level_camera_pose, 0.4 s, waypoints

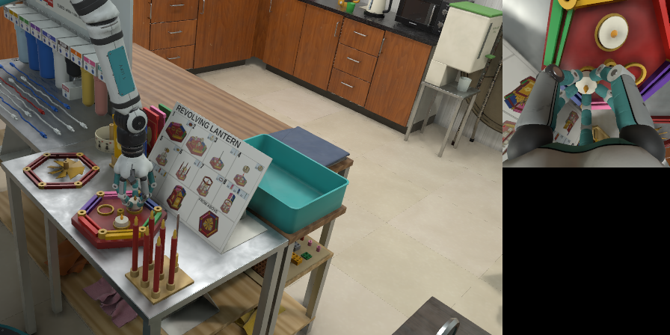R -220 850 1195, 8 100 -5, -71 9 70, 30, tips 0 -23 146, 22 -8 146, 14 18 146, -13 19 146, -22 -7 146. Base. Camera 1715, 7 50 86, 99 -14 0
R445713549508600495429509570030t500500500i500500500m500500500r500500500l500500500 B500500500

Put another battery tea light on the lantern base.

R444715550508600495429509570015t500513493i486504493m488483489r512485490l518506490
